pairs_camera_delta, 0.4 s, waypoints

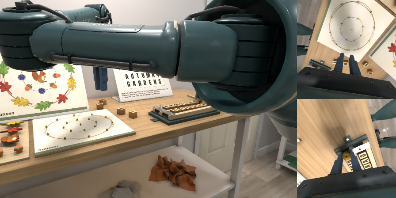R 213 -10 788, -2 97 23, 30 23 -92, 24. L -151 -40 614, 0 97 25, -74 -17 65, 18. Base. Camera 234, 2 -97 -25

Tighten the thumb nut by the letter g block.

R: position x=+0 y=+0 z=+1 rotation rx=-1.0 ry=+47.6 rz=+11.8 grip=-24 | L: position x=+0 y=+1 z=+0 | base forward=+0 left=+0 turn_left=+0.0
